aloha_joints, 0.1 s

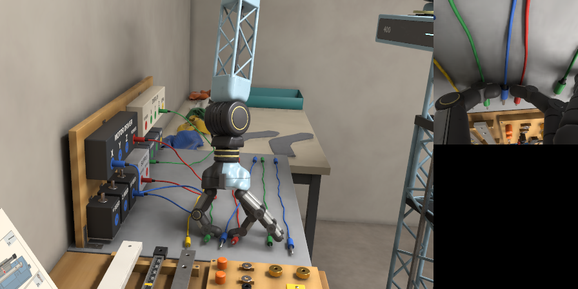R joints 4 77 21 95 -33 8 -127, 674 219 6, 3 29 -96, -94 33 7, 14, tips 0 -20 157, 30 124 157, 0 17 159, -30 125 157. Torso joints 840. Base. Camera 880 1143 529, -18 -94 -30, -98 18 4
[0.076, 1.348, 0.373, 1.660, -0.569, 0.133, -2.223, 0.09, 0.000, -0.020, 0.157, 0.030, 0.124, 0.157, 0.000, 0.017, 0.159, -0.030, 0.125, 0.157, 0.840, 0.000, 0.000, 0.000]

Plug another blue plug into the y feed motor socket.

[0.074, 1.356, 0.374, 1.653, -0.569, 0.136, -2.224, 0.05, 0.000, -0.018, 0.158, 0.030, 0.124, 0.157, 0.000, 0.013, 0.160, -0.030, 0.125, 0.156, 0.839, 0.000, 0.000, 0.000]
